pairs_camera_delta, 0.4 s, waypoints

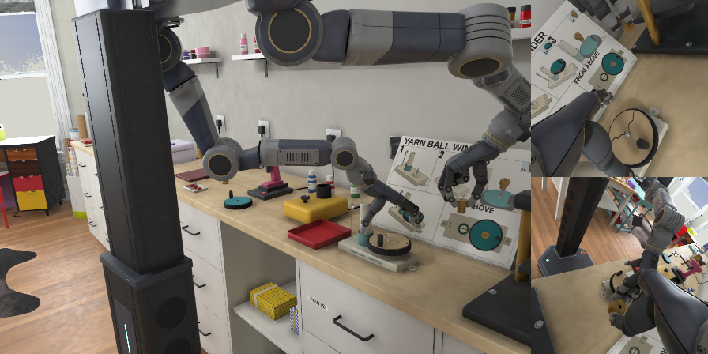R 444 54 955, 6 96 26, -94 -3 33, 19, tips 15 31 124, 23 63 125, 6 66 125, -10 43 56, -22 42 51. L 318 134 1088, 6 96 26, -99 9 -11, 96, tips 15 26 115, 21 -120 115, 4 -121 116, -13 -121 113, -28 -116 93. Base. Camera 522, -6 -96 -26

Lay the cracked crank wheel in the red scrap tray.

R: position x=+0 y=+0 z=+0 rotation rx=-0.1 ry=+0.0 rz=-0.1 grip=-15 thumb thumb_x=+1 thumb_y=+14 thumb_z=-4 index index_x=-1 index_y=-5 index_z=-1 middle middle_x=+0 middle_y=-9 middle_z=-3 ring ring_x=+0 ring_y=-1 ring_z=+0 little little_x=+0 little_y=+0 little_z=+0 | L: position x=+3 y=+34 z=+8 rotation rx=+0.0 ry=+0.0 rz=-0.1 thumb thumb_x=+0 thumb_y=+0 thumb_z=+0 index index_x=+0 index_y=+0 index_z=+0 middle middle_x=+0 middle_y=+0 middle_z=+0 ring ring_x=+0 ring_y=+0 ring_z=+0 little little_x=+0 little_y=-1 little_z=-1 | base forward=+0 left=+0 turn_left=+0.0
